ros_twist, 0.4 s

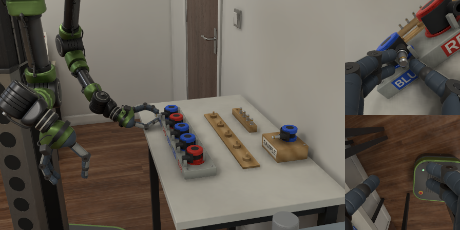R 247 -450 973, 14 1 -99, -99 -9 -14, 62, tips 0 -40 146, 12 39 147, -12 39 146. L 365 162 887, 97 26 -3, 16 -69 -70, 16, tips 0 17 145, 12 -16 146, -12 -17 147. Base. Camera 649 -1299 1510, -13 91 -39, 99 13 -3

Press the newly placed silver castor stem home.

right_twist: {linear: {x: 0.000, y: 0.000, z: 0.000}, angular: {x: 0.00, y: 0.00, z: 0.00}}
right_gripper: {position: 0.062}
right_thumb: {thumb_x: 0.000, thumb_y: 0.000, thumb_z: 0.000}
right_index: {index_x: 0.000, index_y: 0.000, index_z: 0.000}
right_middle: {middle_x: 0.000, middle_y: 0.000, middle_z: 0.000}
left_twist: {linear: {x: -0.047, y: -0.003, z: 0.027}, angular: {x: 0.01, y: 0.00, z: 0.03}}
left_gripper: {position: 0.017}
left_thumb: {thumb_x: 0.000, thumb_y: 0.000, thumb_z: 0.000}
left_index: {index_x: 0.000, index_y: 0.000, index_z: 0.000}
left_middle: {middle_x: 0.000, middle_y: 0.000, middle_z: 0.000}
cmd_vel: {linear: {x: 0.000, y: 0.000}, angular: {z: 0.000}}
